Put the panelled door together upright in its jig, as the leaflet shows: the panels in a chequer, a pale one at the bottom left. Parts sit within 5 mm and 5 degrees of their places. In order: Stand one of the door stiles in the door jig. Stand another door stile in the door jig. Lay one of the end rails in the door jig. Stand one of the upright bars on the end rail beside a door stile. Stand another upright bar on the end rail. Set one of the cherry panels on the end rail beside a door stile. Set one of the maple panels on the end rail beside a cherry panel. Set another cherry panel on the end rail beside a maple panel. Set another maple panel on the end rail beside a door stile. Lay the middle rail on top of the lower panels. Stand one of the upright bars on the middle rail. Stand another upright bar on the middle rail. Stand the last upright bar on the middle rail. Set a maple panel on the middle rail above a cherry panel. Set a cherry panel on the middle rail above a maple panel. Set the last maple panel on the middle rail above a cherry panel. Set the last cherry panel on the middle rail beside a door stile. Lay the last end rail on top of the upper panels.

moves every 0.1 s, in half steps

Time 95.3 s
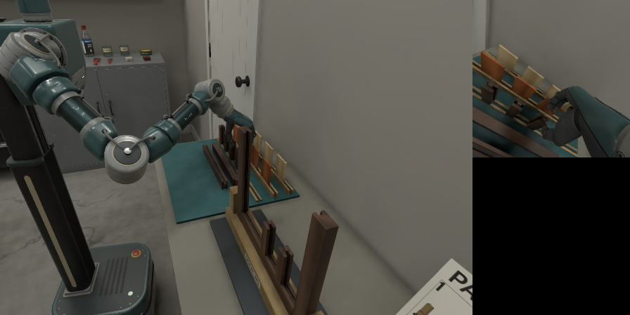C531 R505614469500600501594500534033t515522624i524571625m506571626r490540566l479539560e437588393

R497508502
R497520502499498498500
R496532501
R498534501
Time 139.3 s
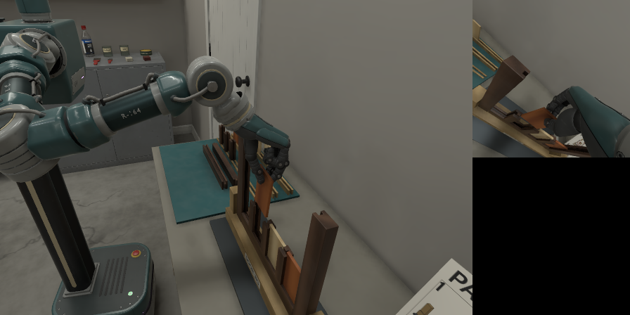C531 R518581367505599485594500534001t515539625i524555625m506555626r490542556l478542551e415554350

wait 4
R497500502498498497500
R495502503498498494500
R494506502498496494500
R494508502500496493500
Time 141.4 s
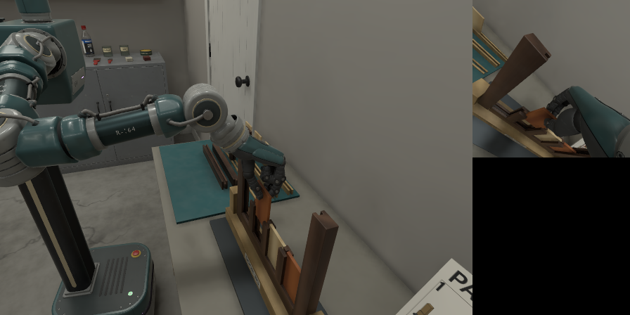C531 R517592367510598484593496537001t515539625i524555625m506555626r490542556l478542551e411555348

R498560501
R497554502
R497544502
R497530502
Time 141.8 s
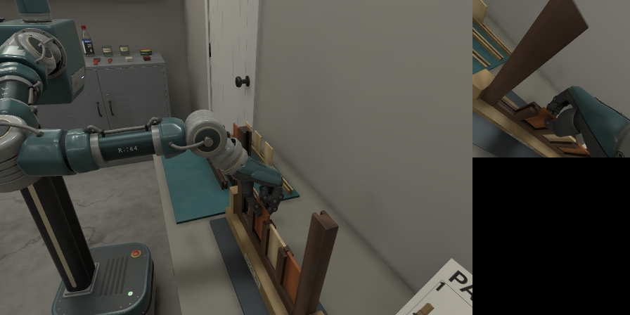C531 R517603367511598484593496537001t515539625i524555625m506555626r490542556l478542551e410558348

R498520501
hold
R497502502
hold
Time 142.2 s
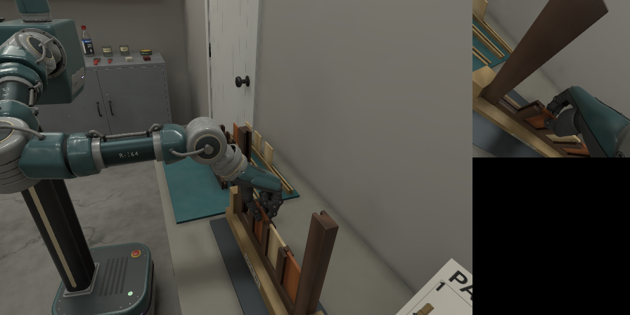C531 R517606367511598484593495537001t515539625i524555625m506555626r490542556l478542551e410559348

hold
Rt501507498i499496499m500496498
Rt501500500i500499500m500499500
Rt500499500i500501500m500501500
Rt500499500i500502500m500502500
Rt500499500i500503500m500503500
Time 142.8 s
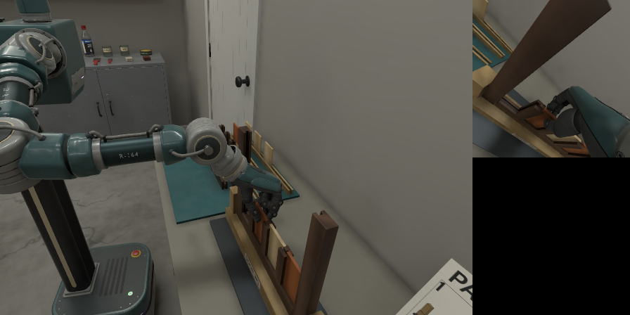C531 R517606367511598484593496537005t515537625i524557625m506557626r490542556l478542551e410559348

Rt500498500i500503500m500503500
Rt500492500i500508500m500507500r500500503l500499503
Ri500506500r500499504
Rr500497505l501498506
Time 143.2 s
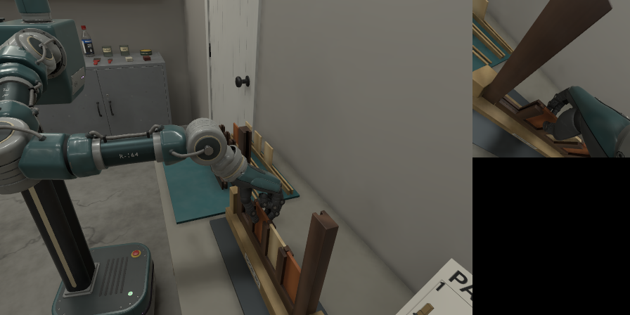C531 R517606368511598484593496537015t515532625i524562625m506562626r490542558l478541552e409559348

Rr500499505
Rr500500504l500500503
Rr500501503l500500502
Rr500500502l500500502
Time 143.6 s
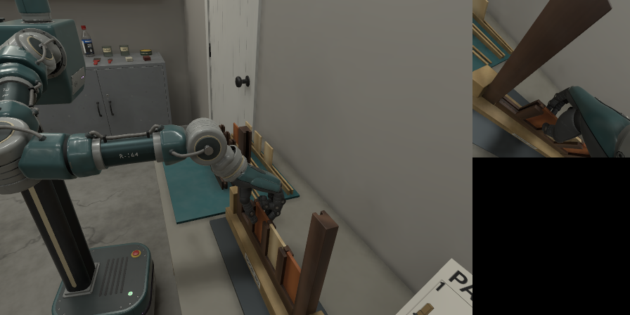C531 R517606367511598484593495537020t515529625i524565625m506564626r490541564l478540558e409559348

Rr500500502
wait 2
R497486502
R498470504
R505446514
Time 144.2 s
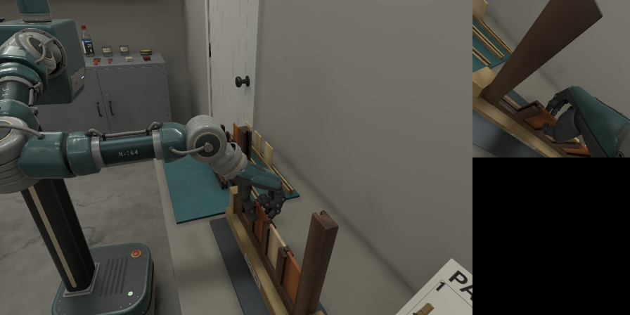C531 R517604368511598484593495537021t515529625i524565625m506564626r490540566l478540559e410558348

R514434527501500502500
R529434550504500502500
R542442573505502504500
R548452591506502505500
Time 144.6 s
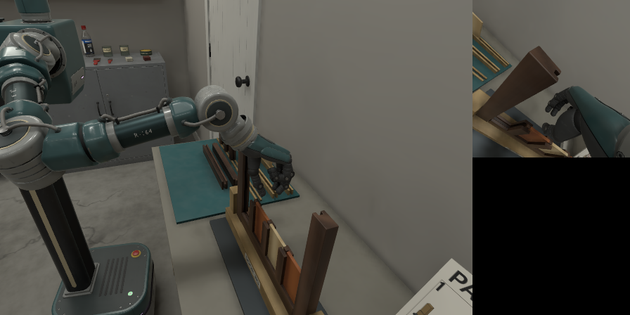C531 R523592376510599486593496536021t515529625i524565625m506564626r490540566l478540559e418560353

R546458599508502504500
R538470605508500504500
R529482611508500504500
R520496615507500503500e552508554
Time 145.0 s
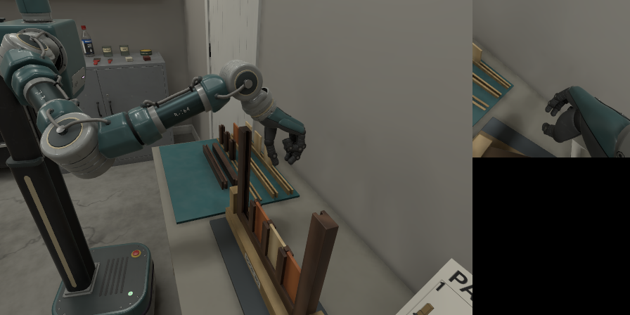C531 R531585397506599491594498535021t515529625i524565625m506564626r490540566l478540559e432563365

R515506618507502503500
R510514617505502504500
R507520616505500504500
R505526613504500502500
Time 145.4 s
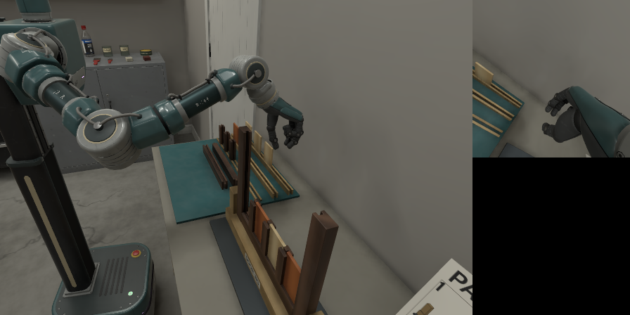C531 R534588420503600495594499535021t515529625i524565625m506564626r490540566l478540559e441565376

R502530613504500502500
R497534613504500502500
R496538612
R493540611503500501500
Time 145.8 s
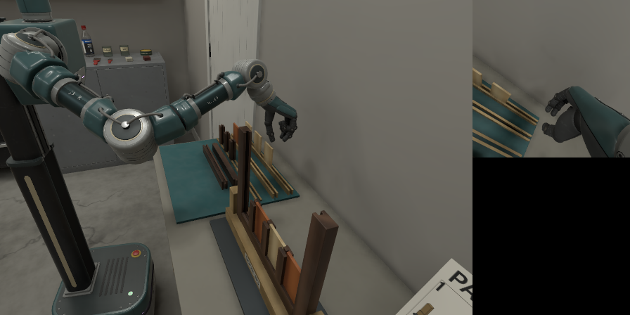C531 R534595442502600497594499534021t515529625i524565625m506564626r490540566l478540559e446570389

R493540611503500501500
R493540611503500501500e519516567
R494542608503502501500e516512566
R494544591503502501500
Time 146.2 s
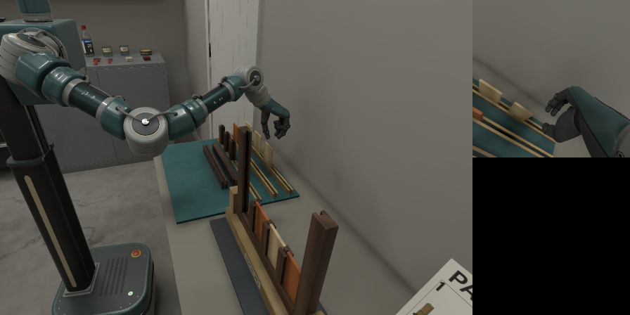C531 R533603464501600499594500534021t515529625i524565625m506564626r490540566l478540559e450574402

R496546568503500501500
R496544537
R496534515
R496518501
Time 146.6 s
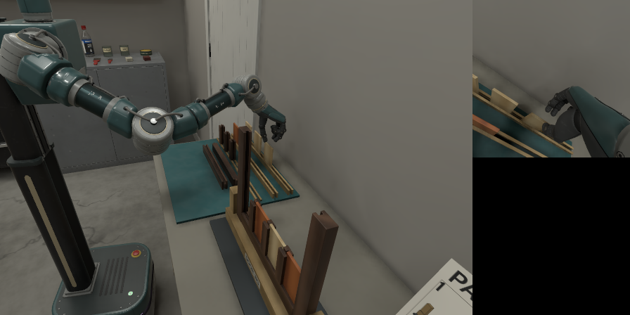C531 R532612474500600501594500534021t515529625i524565625m506564626r490540566l478540559e450577408

hold
hold
hold
R498510501
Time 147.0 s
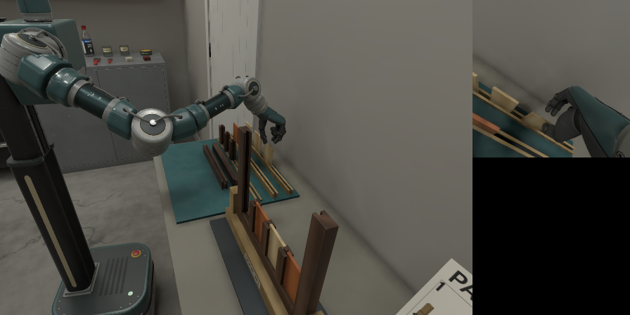C531 R532612474500600501594500534021t515529625i524565625m506564626r490540566l478540559e449577408

R498520501500498500500
R498532501
R498534501500498500500
R497532502
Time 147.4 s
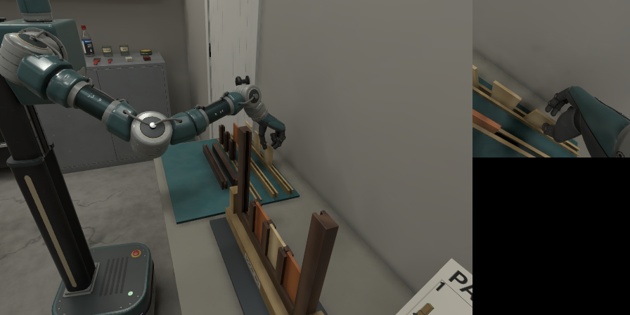C531 R533619473500600501594500535021t515529625i524565625m506564626r490540566l478540559e448579409

R496524501
R496514501
hold
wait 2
Rt500507500i500495500m500494500
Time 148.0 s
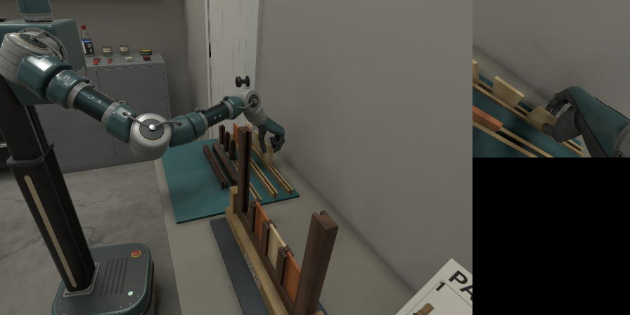C531 R532622473500600501594500535021t515529625i524565625m506564626r490540566l478540559e448581409

hold
Rt500507499i500495500m500494499
Rt500507499i500494500m500494499
Ri500495500m500494500
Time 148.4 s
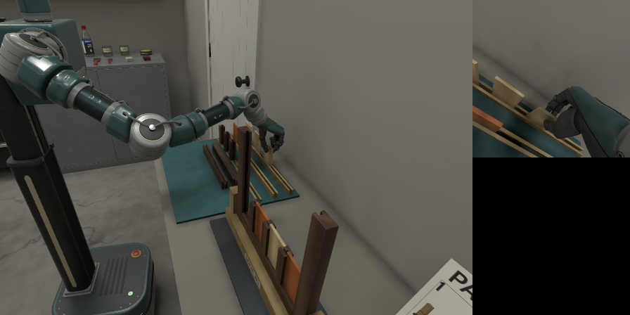C531 R532622473500600501594500535006t515537624i524558626m506557625r490540566l478540559e448581409

Rt500504500i500494500
Rt500502499i500498499m500499499
Rt501508497i499497498m500498497r500500499l500500499
Rt501513495i498496498m500496497r500500497l500500497
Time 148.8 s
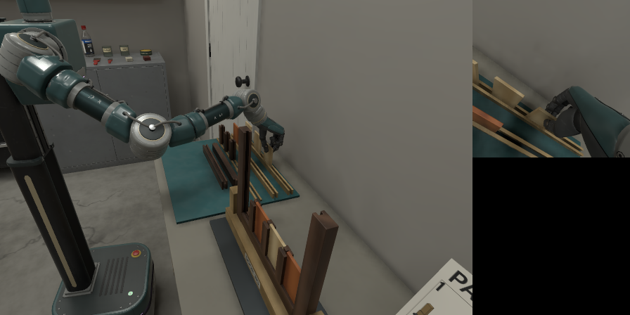C531 R532622473500600501594500535003t515538624i524556625m506556625r490540566l478540559e448581409

Rt501514495i498494498m500494497l501500497
R497492502t501512496r500500497
R498478501r500500497l501501498
R499458496l500500498
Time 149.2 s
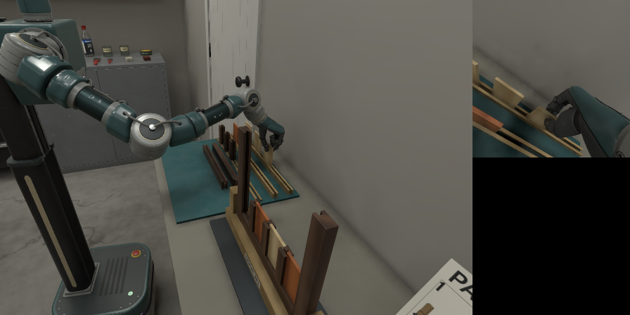C531 R532621474500600501594500535002t515539624i523556626m507555625r490540562l479540556e448580409

R498440482r500500497l500500498
R498432458l500500498
R499430431r500501497l500501498
R498436412
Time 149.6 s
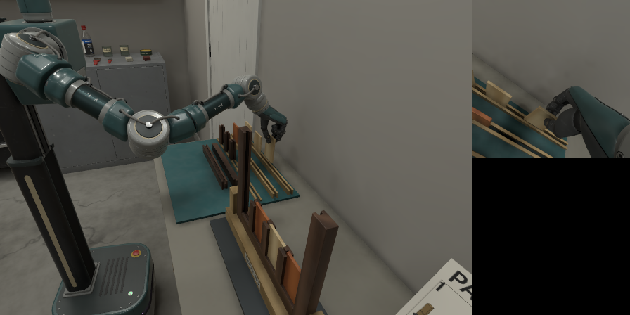C531 R533608466500600501594499535001t515539624i523556626m507555625r490541559l479540553e448576402

R496438401
R494438400r499501498l500501498e487470431
R493440398e484468431
R489444396
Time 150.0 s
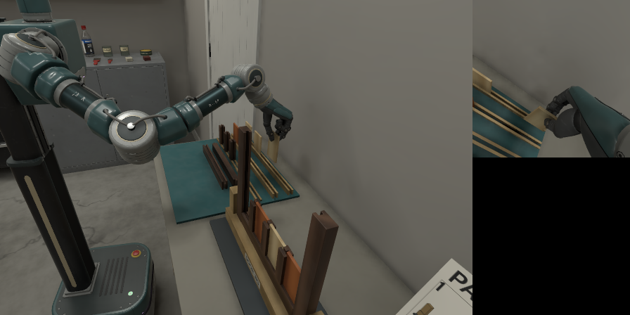C531 R532596445500600501594499535001t515539624i523556626m507555625r490542556l478542551e446571388

R488448394500502500500
R487448393
R484452392
R482456391
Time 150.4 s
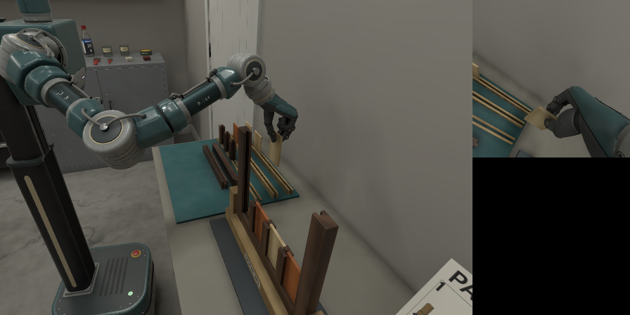C531 R531587426500600501594499534001t515539624i523556626m507555625r490542556l478542551e440566376

R479460391
R478462389
R478466389
R468470393
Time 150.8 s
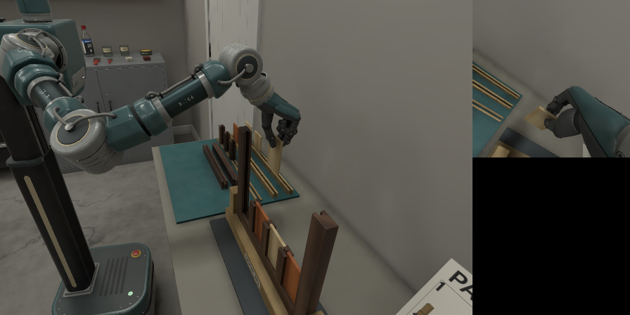C531 R527579401500600501594499535001t515539624i523556626m507555625r490542556l478542551e433561365

R452476397
R439486414
R432500435500502500500e425474440
R444514463
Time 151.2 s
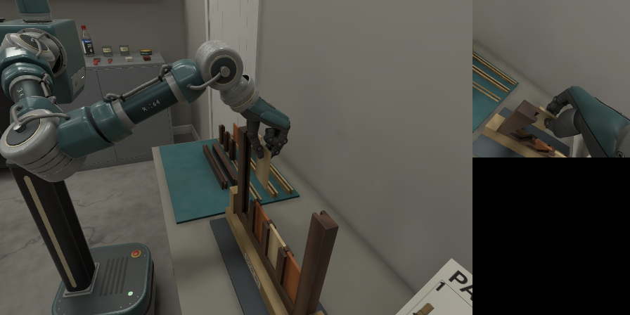C531 R517576383500600501594499534001t515539624i523556626m507555625r490542556l478542551e420557353

R467524484
R489524498
hold
R498502501
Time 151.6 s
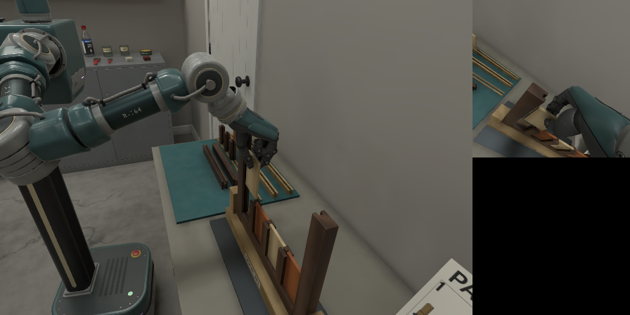C531 R513581381500600501594500534001t515539624i523556626m507555625r490542556l478542551e415556350

hold
hold
hold
R498500504
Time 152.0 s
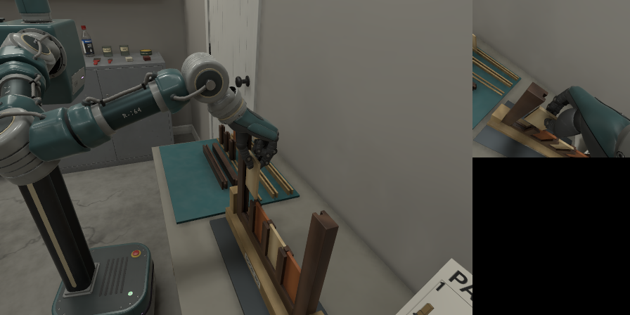C531 R513581380500600501594500534001t515539624i523556626m507555625r490542556l478542551e414555350

R496500505502500499500
R495502506505502497500
R493502507504502495500
R492502513
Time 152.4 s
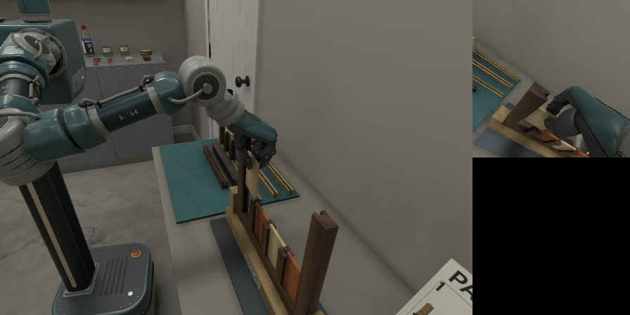C531 R512581381502600503594497533001t515539624i523556626m507555625r490542556l478542551e413555349

R493502514498500497500
R495500513496500498500
R495500511
R496498508
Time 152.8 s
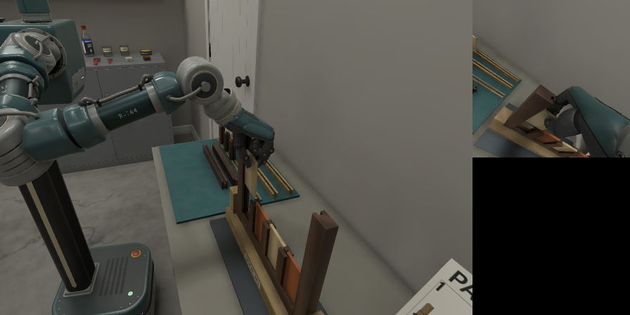C531 R512582384503600501594497533001t515539624i523556626m507555625r490542556l478542551e412555348

hold
R497498502
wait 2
R497502502
R497508502
R497512502499500498500
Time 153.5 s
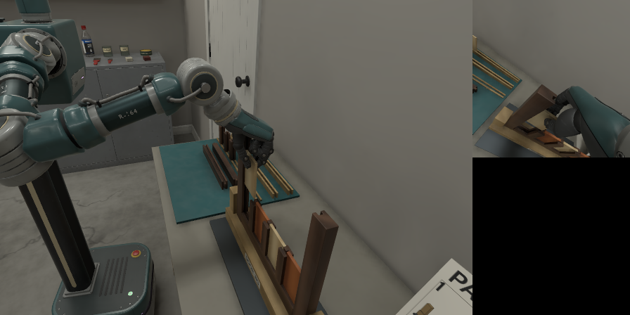C531 R511583384503600501594497533001t515539624i523556626m507555625r490542556l478542551e412555348

R497512502
R497510502
R497506502
hold
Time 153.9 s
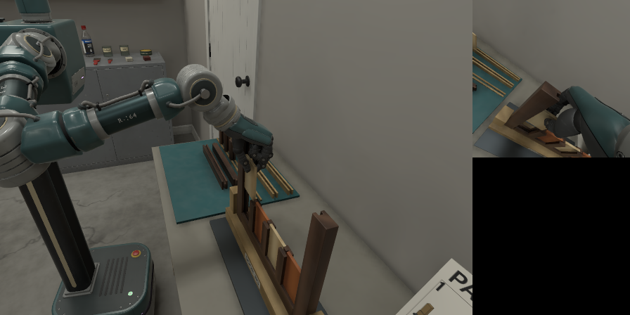C531 R511585384504600501594496533001t515539624i523556626m507555625r490542556l478542551e411555348

hold
hold
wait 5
R497508502
R497520502
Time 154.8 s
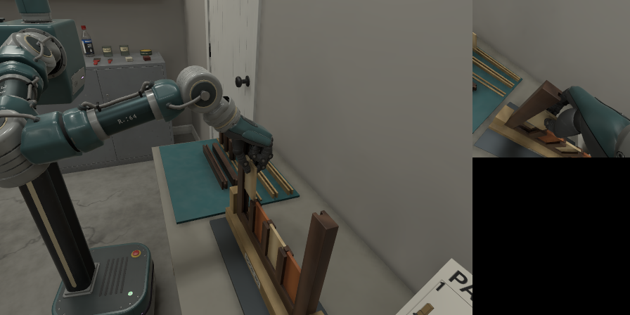C531 R511586384504600501594496533001t515539624i523556625m507555625r490542556l478542551e411556348

R497540502
R498552501
R498560501t502512496i500495498r500501500
R498560501
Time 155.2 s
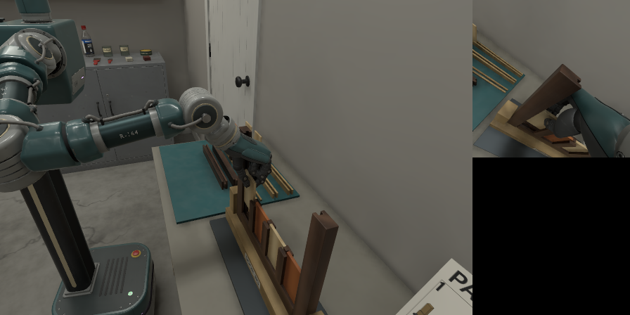C531 R511595384503600501594496533001t515539624i524556625m507555625r490542556l478542551e410558348

R496554501
R496544501498500501500
R497530502
R499520503
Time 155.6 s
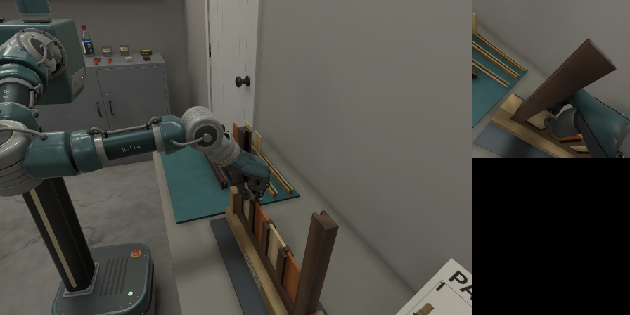C531 R511605384503600501594497533001t515539624i524556625m507556625r490543556l478542551e409560348

hold
R497502502
hold
hold
hold
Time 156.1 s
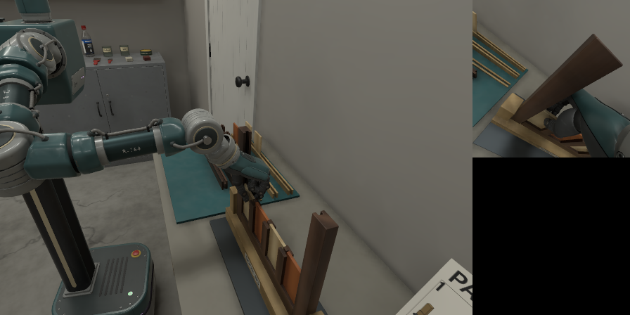C531 R511606384503600501594497533001t515539624i524556625m507556625r490543556l478542551e409561348

Rt501506498i499498499m499497498
Rt501500500i500499500m500499500
Rt500499500i500501500m500501500
Rt500498500i500502500m500502500
Rt500498500i500503500m500503500
Rt500498500i500503500m500503500
Rt500493500i500506500m500506500r500500503l500499503
